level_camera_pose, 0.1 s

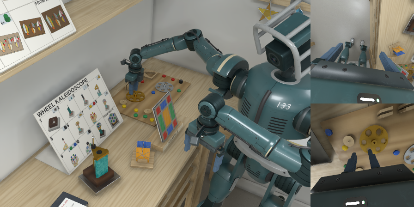R -51 1063 1541, -4 100 2, 48 0 88, 34. L 199 806 809, 0 100 0, -69 0 72, 110. Base. Camera 1145, 4 60 80, 100 -6 0
R487766635496600502548500588034 L550702452500600500431500572110 B500500500

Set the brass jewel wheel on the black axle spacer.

R489770645499600501549500587034 L550701452
